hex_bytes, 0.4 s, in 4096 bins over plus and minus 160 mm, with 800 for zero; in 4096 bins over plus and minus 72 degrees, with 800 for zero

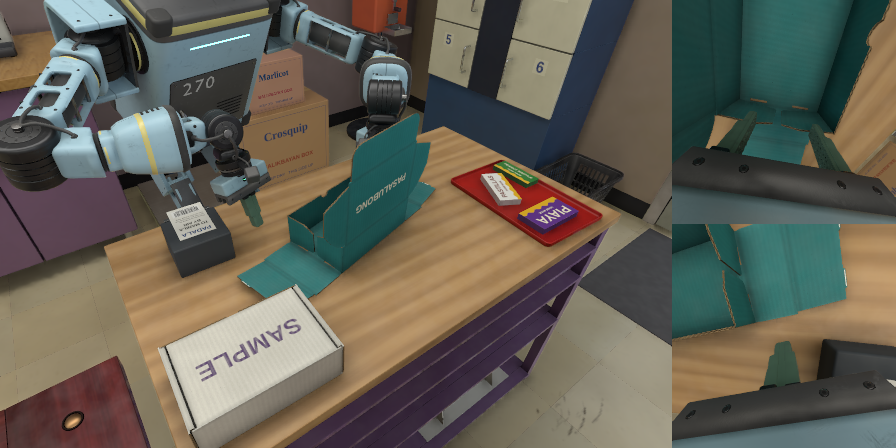R -174 551 697, 22 97 -12, -64 5 -76, 0. L 101 539 837, 0 100 0, -72 0 69, 73. Base. Camera 624, 0 63 78, 100 0 0

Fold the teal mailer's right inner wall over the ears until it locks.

A1BBF88E280E72781AFFF800800800800800800531800800800
